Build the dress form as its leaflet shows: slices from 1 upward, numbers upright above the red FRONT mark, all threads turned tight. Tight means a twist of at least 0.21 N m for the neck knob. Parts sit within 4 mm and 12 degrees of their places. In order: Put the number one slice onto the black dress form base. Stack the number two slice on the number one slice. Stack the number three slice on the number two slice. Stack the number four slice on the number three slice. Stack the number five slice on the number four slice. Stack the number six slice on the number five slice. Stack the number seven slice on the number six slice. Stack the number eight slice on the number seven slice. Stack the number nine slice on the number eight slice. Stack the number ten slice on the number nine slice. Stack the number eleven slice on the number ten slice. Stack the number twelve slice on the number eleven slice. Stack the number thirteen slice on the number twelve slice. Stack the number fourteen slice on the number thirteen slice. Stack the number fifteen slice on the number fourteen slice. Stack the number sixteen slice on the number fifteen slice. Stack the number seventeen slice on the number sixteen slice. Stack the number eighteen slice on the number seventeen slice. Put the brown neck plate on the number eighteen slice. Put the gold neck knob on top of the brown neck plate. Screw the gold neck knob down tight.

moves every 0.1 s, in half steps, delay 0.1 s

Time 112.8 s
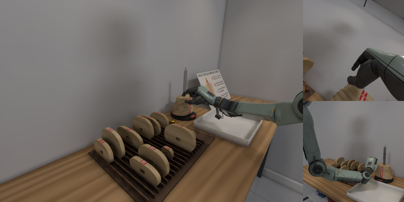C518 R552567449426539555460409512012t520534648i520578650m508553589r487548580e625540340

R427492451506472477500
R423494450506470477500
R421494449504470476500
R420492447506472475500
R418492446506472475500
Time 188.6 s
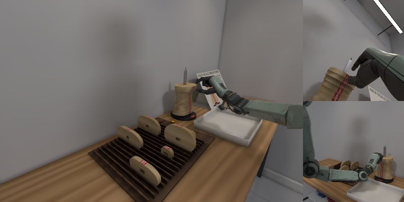C518 R573550458439522576489403520012t519534649i520578650m508552589r487548579e626540331

R487498487503496497500
R475494472503490494500
R464492460503486492500
R456492453506482489500
R449492446507478487500
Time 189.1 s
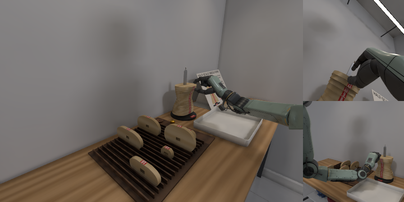C518 R568549452435524572484403517012t519534649i520578650m508552589r487548579e627540328

R447492443507474487500
R444494440507470487500
R442496439507468484500
R444498440509466483500
R447500443507466482500
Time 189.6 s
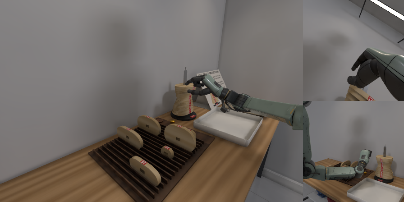C518 R553547436423529557468405505012t519534649i520578650m508552589r487548579e628540325

R449500446507466482500
R452502449506466483500
R457502450506466480500
R462504453504466479500
R465506456504468479500
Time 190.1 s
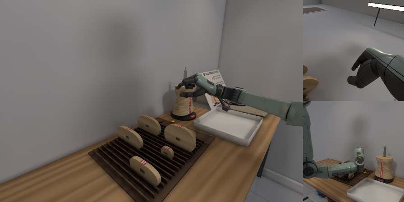C518 R539548420415540534453413486012t519534649i520578650m508552589r487548579e627540328

R468508459506468477500
R472508460506470475500
R476508462506472475500
R482508465506472475500
R483510466506474472500
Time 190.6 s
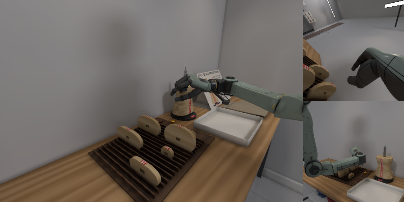C518 R531551407419557513442426467012t519534649i520578650m508552589r487548579e625540334

R488510467506476472500
R490510467506478472500
R493512467507480470500
R495512469506480469500
R496512470506480469500
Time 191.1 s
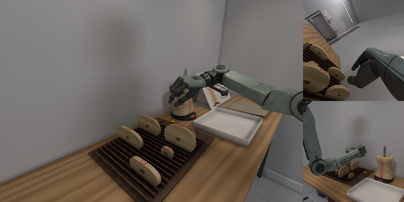C518 R528555397436577502433446449012t519534649i520578650m508552589r487548579e621539341

R499512473506482469500
R502512473507486470500
R502510473507486470500
R503510475507488470500
R504512476507490470500
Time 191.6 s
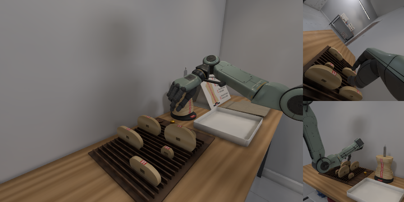C518 R529560389461592499430470435012t519534649i520578650m508552589r487548579e616538345

R504514476507490473500
R504516479507490476500
R504518482506492477500
R504518484506494480500
R504520487504496484500
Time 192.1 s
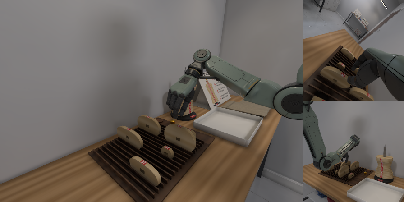C518 R531564384485599504432492428012t519534649i520578650m508552589r487548579e611538347

R503524492503496489500
R501526493
R500526497
R500518500
R501510501
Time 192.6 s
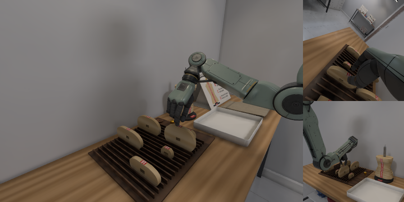C518 R532571381494600506433500425012t519534649i520578650m508552589r487548579e610538346

hold
R500500500
hold
hold
R500508500
R500518500499500499500
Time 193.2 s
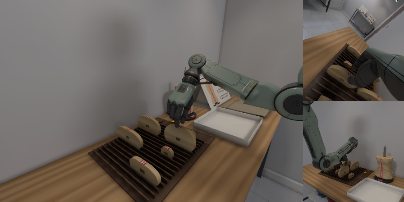C518 R532572382493600506433500425012t519534649i520578650m508552589r487548579e611538345

R500524500
R500524500
R500520500
R500514500
R500506500
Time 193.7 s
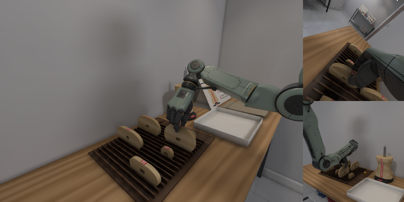C518 R532578382494600505433500425012t519534649i520578650m508552589r487548579e611538345

hold
hold
Rt500504500i500496500
Rt500506500i501495500
Rt500506500i501494500
Rt500505500i501494500
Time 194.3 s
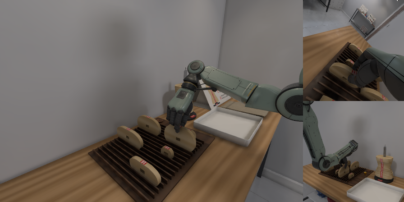C518 R532579382494600505433500425005t519539649i521573650m508552589r487548579e611538345

Rt500502500i500495500
Rt501507498i501493498m500500499r500500499
Rt501515495i502487495m500500496r500500497
Rt502522492i503481492r500500496
R500496500t502520493m500500496
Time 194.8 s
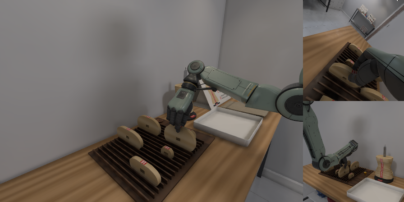C518 R532579382494600505433500425002t519541649i521571650m508553587r487549577e611538345

R500488500t502520493i504480492m500500496r500500497
R500474500m500500496r500500497
R500460500m500500496r500500497
R499454501500500503500m500500496r500501497
R493456504499500510500
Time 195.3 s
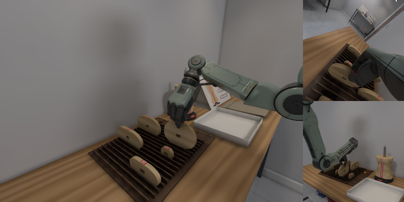C518 R532572381493600506433500426001t519542648i523570650m508553580r487549572e611538345

R489458508496500518500t504520493m500500497r500501497
R483462511493500524500
R480464514494502528500m500501498r500501497
R477466517494502531500
R477466517491502534500
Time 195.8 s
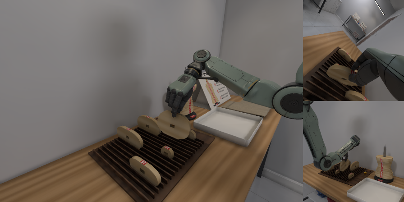C518 R527561384473596501434483427001t518542648i523570650m508553576r487550568e611538347

R476466518491504537500
R477464522494508537500t506521493i502481493r500501500
R480462525494508537500
R483462525494508537500
R484462527494512537500
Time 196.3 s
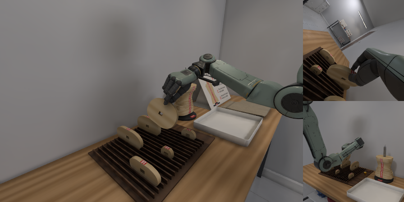C518 R520550390442582497441456432001t519542649i523570650m508554576r487551568e614538348

R488460531496514535500
R493460532496514532500
R497460537496516532500
R501460541494518531500
R507460547494518531500
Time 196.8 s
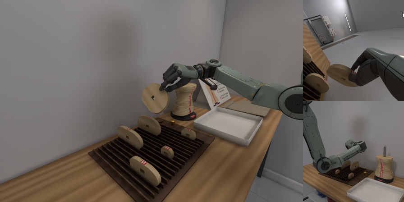C518 R516538400420559503450436442001t519542649i523571650m508554576r487552568e617538346

R512462547496520530500
R519464551494522528500
R525466554493524527500
R531468557493526527500
R535470558494526525500
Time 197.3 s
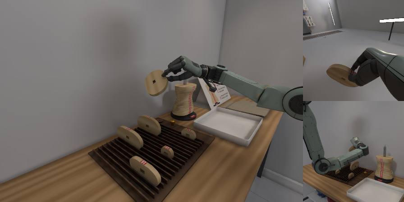C518 R521527415409537518459420456001t519542649i523571650m508554576r487552568e620539345

R541472561494526525500t506521493
R546474564491528525500
R552480564490530524500
R555482564490530524500
R558484564491530523500
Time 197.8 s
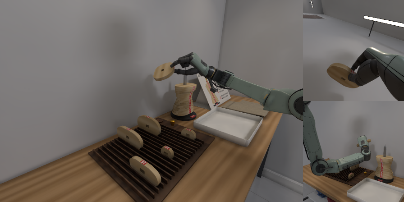C518 R534520433410518539470409473001t521542649i523571650m508554576r487552568e622539342

R560488564491530523500
R562492563490528524500
R562494560490528521500
R559498554490528521500
R558502550491528520500
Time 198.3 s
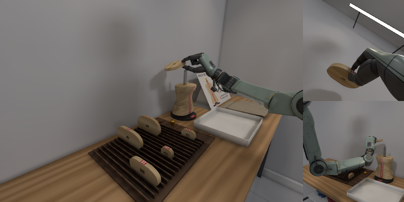C518 R553516453422504563486401490001t521542649i523571650m508554576r487552568e624540341

R551506546491524517500
R545508540490522515500
R538510533491518514500
R528510523496514510500
R517506514497510506500
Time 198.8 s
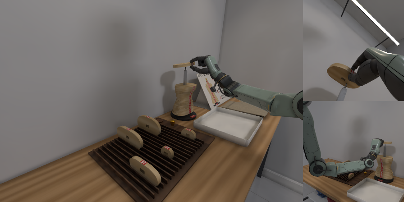C518 R565518463434500575498400499001t521542649i523571650m508554576r487552568e624540341

R507502507497506503500
R503500503
hold
hold
hold
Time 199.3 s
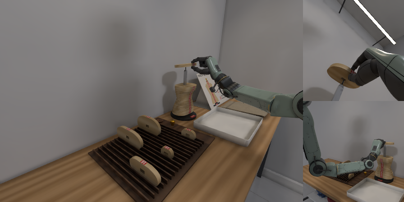C518 R566519465437501577500400500001t521542649i523571650m508554576r487552568e624540341

R500504497504502504500
R504508496507504510500
R504508496507504510500
R503508497507502510500
R501516499
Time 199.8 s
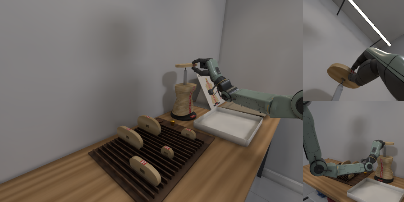C518 R567520464439493579505400496001t521542649i523571650m508554576r487552568e624540341

R501524499
R500526500
R500528500
R500528500
R500526500
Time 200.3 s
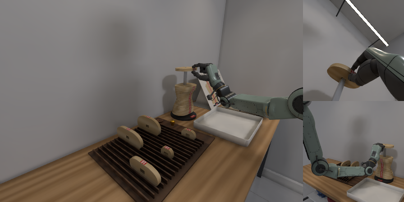C518 R567527464439491579507400495001t521542649i523571650m508554576r487552568e623539344

R500514500t506520493
hold
R500500500
hold
Rt503515495i501485495
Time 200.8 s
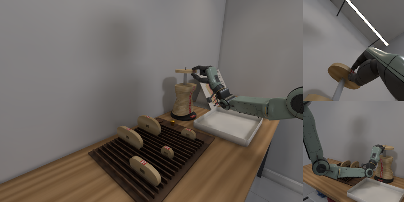C518 R568530464439491579507400495001t522542649i523571650m508554576r487552568e623539345

R500502500t501505499i500495499
R500504500t500499500i501500500
R500504500i501500500
R500504500499500499500t500499500
R499502501492500494500i500501500
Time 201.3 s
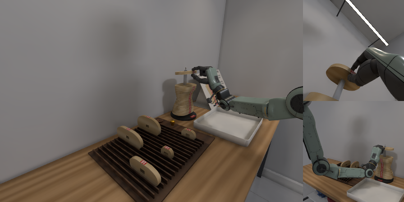C518 R568531464439492579507400495005t521540649i523573651m508554576r487552568e623539345

R496500504485500487500t500498499i499503499
R496500504479500484500t500493499i499507499m500499504r500499503
R497500503479500484500t499489499i498509499m500499508r500497507
R497506503479500484500t498488500i498507500m500498509r500497508
R496510504479500484500t498491500m500500507r500499507
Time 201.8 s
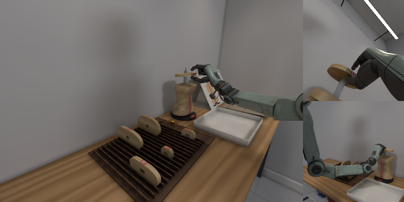C518 R566532465439512578495401511017t521531648i522581650m508552582r487549573e625540339

R496514504480502483500m500500503r500500505
R497512506482502484500t499498500m500500503
R497512506480500486500t499501500i499500500m500500503r500500502
R497512503480500486500t499502500
R497510503483500486500t500504500
